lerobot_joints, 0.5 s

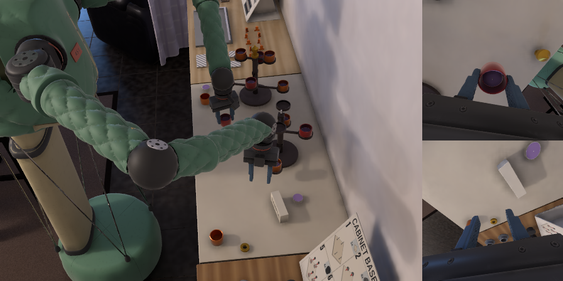R joints 95 51 -120 103 -100 77 -19, 761 -368 172, -7 -25 -97, 96 -29 0, 49. L joints 82 28 -111 109 -107 69 10, 668 12 107, 0 0 -100, -97 -26 0, 46. Torso joints 848. Base. Camera 634 -1354 1397, -2 70 -72, 100 -6 -8
{"right_j1.pos": 95.4, "right_j2.pos": 50.9, "right_j3.pos": -120.3, "right_j4.pos": 102.7, "right_j5.pos": -99.5, "right_j6.pos": 76.8, "right_j7.pos": -19.0, "right_grip.pos": 44, "left_j1.pos": 82.4, "left_j2.pos": 28.4, "left_j3.pos": -111.4, "left_j4.pos": 108.6, "left_j5.pos": -106.8, "left_j6.pos": 68.8, "left_j7.pos": 10.1, "left_grip.pos": 42, "t1.pos": 848.5, "forward.pos": 0.0, "left.pos": 0.0, "turn_left.pos": 0.0}

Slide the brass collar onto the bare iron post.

{"right_j1.pos": 91.1, "right_j2.pos": 58.5, "right_j3.pos": -123.5, "right_j4.pos": 102.3, "right_j5.pos": -105.8, "right_j6.pos": 70.7, "right_j7.pos": -23.4, "right_grip.pos": 44, "left_j1.pos": 86.3, "left_j2.pos": 22.3, "left_j3.pos": -107.0, "left_j4.pos": 99.4, "left_j5.pos": -98.2, "left_j6.pos": 72.3, "left_j7.pos": 4.3, "left_grip.pos": 33, "t1.pos": 858.6, "forward.pos": 0.0, "left.pos": -0.1, "turn_left.pos": 0.0}
